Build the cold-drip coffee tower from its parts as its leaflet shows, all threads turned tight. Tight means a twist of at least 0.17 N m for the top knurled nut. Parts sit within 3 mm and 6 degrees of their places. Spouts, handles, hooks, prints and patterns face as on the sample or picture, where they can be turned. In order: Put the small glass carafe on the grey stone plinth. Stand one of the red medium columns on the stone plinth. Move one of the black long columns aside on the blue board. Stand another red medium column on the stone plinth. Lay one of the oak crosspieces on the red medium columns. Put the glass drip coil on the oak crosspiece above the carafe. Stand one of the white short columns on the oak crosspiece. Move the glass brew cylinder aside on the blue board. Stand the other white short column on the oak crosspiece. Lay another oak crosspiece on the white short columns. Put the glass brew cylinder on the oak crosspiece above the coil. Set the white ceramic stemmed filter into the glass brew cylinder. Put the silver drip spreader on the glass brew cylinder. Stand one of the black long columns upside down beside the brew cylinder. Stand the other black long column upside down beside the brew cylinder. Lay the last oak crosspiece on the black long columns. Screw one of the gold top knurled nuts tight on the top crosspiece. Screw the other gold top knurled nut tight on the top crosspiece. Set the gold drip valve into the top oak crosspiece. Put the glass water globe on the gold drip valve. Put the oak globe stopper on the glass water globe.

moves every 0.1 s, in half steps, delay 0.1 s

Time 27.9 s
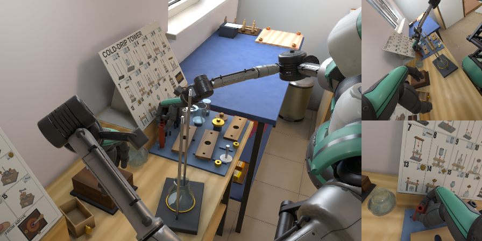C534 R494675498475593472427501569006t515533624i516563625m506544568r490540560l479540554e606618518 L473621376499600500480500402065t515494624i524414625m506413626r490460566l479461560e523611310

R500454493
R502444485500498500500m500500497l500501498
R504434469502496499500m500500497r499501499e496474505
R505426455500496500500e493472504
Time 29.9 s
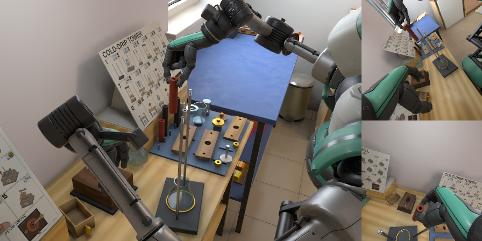C534 R504596436481593470415500553007t515533624i516563625m507545562r490542556l478542551e579587504 L473621376499600500480500402065t515494624i524414625m506413626r490460566l479461560e523611310

R517428418498494501500
R517438418500496500500
R514456428500496500500
R509476443
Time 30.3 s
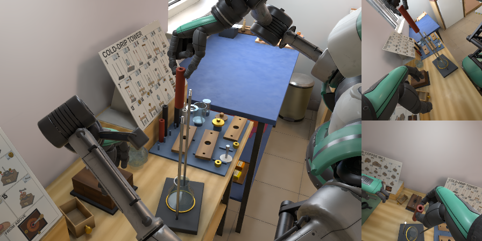C534 R507582419482593469413500550007t515533624i516563625m507545562r490542556l478542551e572577492 L473621376499600500480500402065t515494624i524414625m506413626r490460566l479461560e523611310

R505494464
R503502482
R501506494
hold
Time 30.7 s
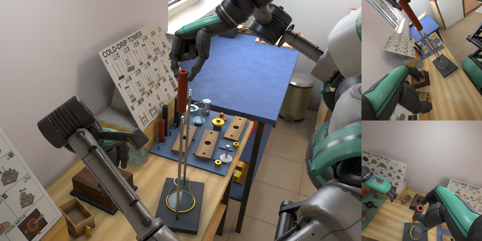C534 R508581412482593469413500549007t515533624i516563625m507545562r490542556l478542551e569574486 L473621376499600500480500402065t515494624i524414625m506413626r490460566l479461560e523611310

Rt502513496r500501500
hold
hold
R502502499
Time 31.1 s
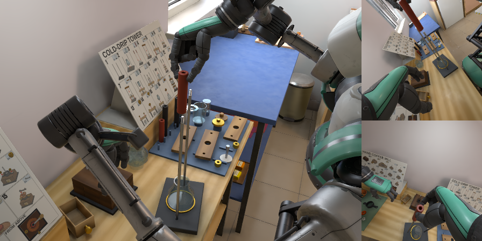C534 R508581412482593469413500549006t516533624i516563625m507545562r490543556l478542551e569574486 L473621376499600500480500402065t515494624i524414625m506413626r490460566l479461560e523611310

hold
R503506501
R504508500
R504512500
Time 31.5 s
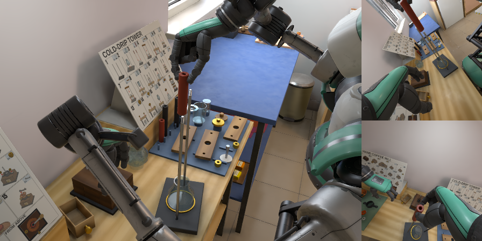C534 R509583412482593468413500549006t516533624i516563625m507545562r490543556l478542551e569574487 L473621376499600500480500402065t515494624i524414625m506413626r490460566l479461560e523611310

R503512501
R502516499
R502520499
R500534500
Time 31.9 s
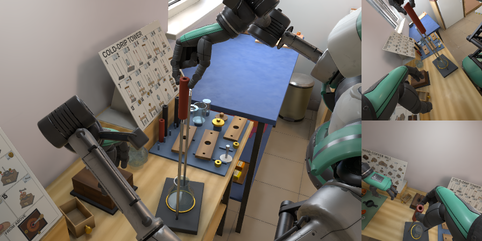C534 R509586412482593468413500549006t516533624i516563625m507545562r490543556l478542551e569576487 L473621376499600500480500402065t515494624i524414625m506413626r490460566l479461560e523611310

R501548502
R501566502e503524520
R502580499e502534518
R500588500e501538516
